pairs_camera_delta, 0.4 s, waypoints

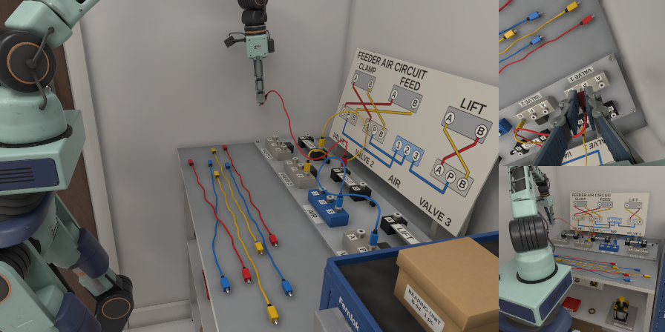R 34 -220 1172, 9 90 43, -4 -42 90, 12. Base. Camera 504, 2 -90 -43

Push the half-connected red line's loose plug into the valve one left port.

position x=+22 y=-8 z=+21 rotation rx=+3.9 ry=-13.5 rz=-22.7 grip=-12 | base forward=+0 left=+0 turn_left=+0.0
